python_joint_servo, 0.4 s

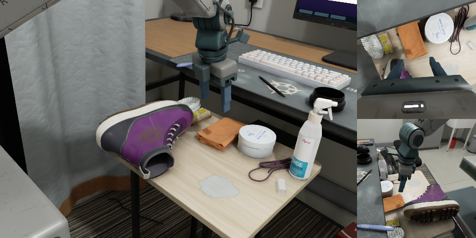R joints -80 57 23 67 -27 49 28, 35 679 694, 1 21 -98, 98 -17 -3, 67. Torso joints 317. Camera 480 76 1040, -60 64 -48, 71 71 5
arm.servo_j([-1.400, 0.996, 0.403, 1.177, -0.466, 0.854, 0.482])
arm.gripper.move(0.067)
torso.move(0.317)

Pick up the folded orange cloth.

arm.servo_j([-1.361, 1.085, 0.464, 1.149, -0.532, 0.784, 0.221])
arm.gripper.move(0.064)
